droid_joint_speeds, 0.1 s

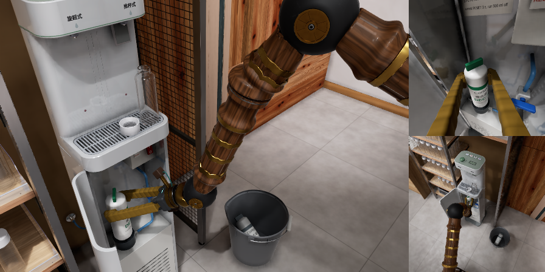R joints -21 60 101 -10 -44 3, 1063 448 588, 77 43 -46, 50 -87 2, 63. Camera 336 759 1403, 58 -56 -59, -70 -72 0

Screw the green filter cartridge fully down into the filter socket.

[-0.22, 0.01, 0.00, 1.12, -0.07, -0.31, 0.61]
